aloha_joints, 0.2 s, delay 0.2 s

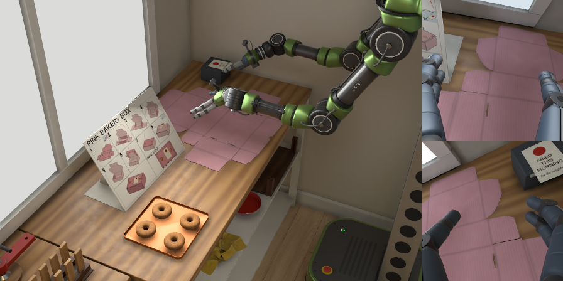R joints 6 22 67 62 -49 57, 783 -212 169, 76 -2 -65, -20 -96 -21, 90, tips 0 -54 145, 12 53 147, -12 53 147. L joints -2 20 71 60 -52 49, 767 119 179, 81 -7 -58, -3 -100 9, 126, tips 0 75 145, 12 -74 147, -12 -74 147. Torso joints 714. Base. Camera -68 1776 1414, 34 -71 -61, -90 -44 0
[-0.031, 0.343, 1.244, 1.043, -0.899, 0.854, 1.00, 0.000, 0.075, 0.145, 0.012, -0.074, 0.147, -0.012, -0.074, 0.147, 0.105, 0.388, 1.171, 1.080, -0.863, 0.994, 0.71, 0.000, -0.054, 0.145, 0.012, 0.053, 0.147, -0.012, 0.053, 0.147, 0.714, 0.000, 0.000, 0.000]

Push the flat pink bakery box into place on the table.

[-0.031, 0.344, 1.238, 1.046, -0.897, 0.849, 1.00, 0.000, 0.075, 0.145, 0.012, -0.074, 0.147, -0.012, -0.074, 0.147, 0.106, 0.391, 1.162, 1.085, -0.861, 0.987, 0.71, 0.000, -0.054, 0.145, 0.012, 0.053, 0.146, -0.012, 0.053, 0.146, 0.672, 0.000, 0.000, 0.000]
